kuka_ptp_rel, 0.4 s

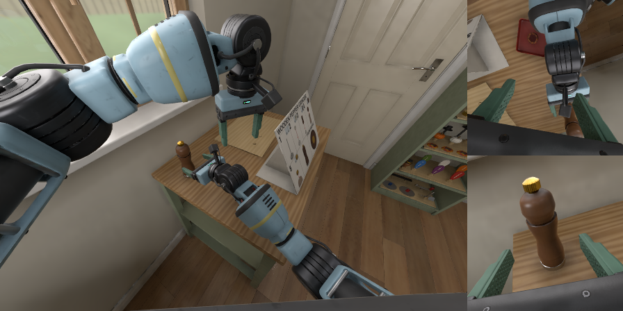R joints 55 -4 -39 83 -156 39 -7, 611 127 119, 65 69 -33, 73 -69 0, 90. L joints 125 2 -82 69 -82 102 -90, 517 -35 314, 0 1 -100, -35 94 1, 80. Torso joints 431. Base. Camera 183 -3 565, 72 -3 -69, -4 -100 0

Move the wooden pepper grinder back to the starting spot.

R: PTP_REL {A1 -1.83, A2 2.03, A3 0.72, A4 6.71, A5 -0.54, A6 4.02, A7 1.29}
